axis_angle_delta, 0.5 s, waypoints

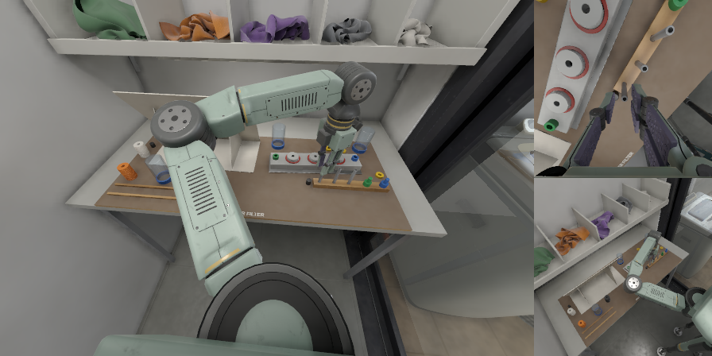R 651 -142 906, 0 0 -100, -87 -50 0, 24. Base. Head 5 49. Camera 234 6 1305, 66 5 -75, 8 -100 0

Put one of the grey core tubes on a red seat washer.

position: 0.0 0.0 -3.3; rotation: -0.67 -0.04 -0.74 0.7; gripper: 0.7
base: 0.0 0.0 0.0
